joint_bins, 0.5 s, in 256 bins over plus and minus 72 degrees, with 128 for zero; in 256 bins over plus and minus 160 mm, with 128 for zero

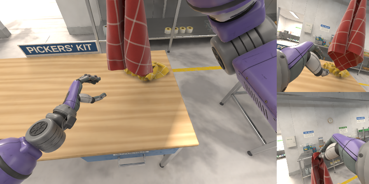R joints 95 12 -37 117 4 -103 84, 539 -25 1426, 77 41 -48, 63 -57 53, 0, tips 17 42 125, 22 55 126, 6 48 123, -12 47 122. L joints 17 53 -37 126 -37 -29 129, 452 113 1005, 53 -70 -48, -84 -33 -44, 49, tips 15 -15 124, 21 -79 126, 4 -79 125, -13 -80 121. Torso joints 498. Base. Head -5 52. Camera 122 -6 1385, 61 -5 -79, -9 -100 0

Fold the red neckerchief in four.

140 129 118 121 135 115 152 0 128 128 128 128 128 128 128 128 128 128 128 128 113 107 138 129 109 122 142 132 128 128 128 128 128 128 128 128 128 128 128 128 128 128 128 128 128 128
